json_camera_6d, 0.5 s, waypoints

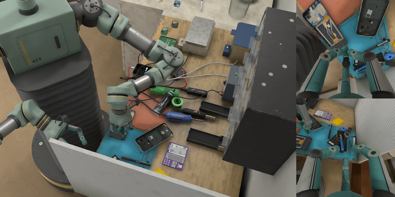R -266 192 1229, 77 61 20, -51 77 -37, 36, tips 0 -26 146, 23 13 147, -22 12 146. L -111 127 1335, -1 58 81, 94 29 -19, 6, tips 0 14 146, 10 -5 147, -8 -3 146. Base. Camera 1259, 1 -58 -82
{"right": {"position": [-0.266, 0.192, 1.229], "rotation": [0.381, -0.184, -0.906, -0.512, 0.774, -0.373], "gripper": 0.036, "thumb": [0.000, -0.026, 0.146], "index": [0.023, 0.013, 0.147], "middle": [-0.022, 0.012, 0.146]}, "left": {"position": [-0.111, 0.127, 1.335], "rotation": [0.345, -0.762, 0.549, 0.939, 0.287, -0.192], "gripper": 0.006, "thumb": [0.000, 0.014, 0.146], "index": [0.010, -0.005, 0.147], "middle": [-0.008, -0.003, 0.146]}, "base": [0.000, 0.000, 0.000]}

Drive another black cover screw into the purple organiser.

{"right": {"position": [-0.265, 0.192, 1.228], "rotation": [0.382, -0.184, -0.906, -0.512, 0.774, -0.373], "gripper": 0.036, "thumb": [0.000, -0.025, 0.146], "index": [0.022, 0.013, 0.146], "middle": [-0.021, 0.012, 0.146]}, "left": {"position": [-0.113, 0.132, 1.335], "rotation": [-0.802, -0.493, 0.337, 0.597, -0.649, 0.470], "gripper": 0.035, "thumb": [0.000, -0.020, 0.122], "index": [-0.021, 0.018, 0.118], "middle": [0.021, 0.020, 0.118]}, "base": [0.000, 0.000, 0.001]}
